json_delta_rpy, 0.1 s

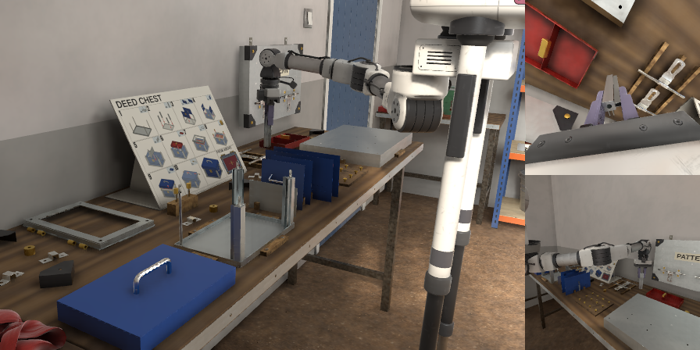R 822 -314 122, 0 0 -100, -67 74 0, 25. Base. Camera -21 1271 445, 46 -84 -28, -87 -48 2

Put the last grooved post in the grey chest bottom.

{"arm": {"position": {"x": -4.0, "y": 13.6, "z": 9.2}, "rotation": {"roll": 0.0, "pitch": 0.0, "yaw": 2.1}, "grip": 0.01}}
